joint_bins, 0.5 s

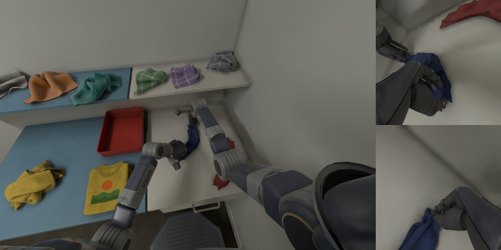R joints -7 44 0 41 -4 -57 9, 652 -137 788, -17 0 -99, 99 0 -17, 0, tips 15 47 123, 23 55 127, 2 48 126, -12 47 121, -27 49 109. L joints -11 12 -15 80 23 -58 -33, 454 -34 777, 1 -1 -100, -59 81 -2, 23, tips 15 -28 124, 21 -65 125, 4 -66 125, -13 -66 122, -28 -68 109. Torso joints 636. Base. Head -10 52. Camera 113 -18 1490, 60 -10 -79, -17 -98 0

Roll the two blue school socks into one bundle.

128 128 128 127 128 128 128 0 128 128 128 128 128 128 128 128 128 128 128 128 128 128 128 128 128 128 125 129 131 126 61 128 128 128 129 128 128 128 128 128 128 128 128 128 128 128 128 128 128 128 128 128
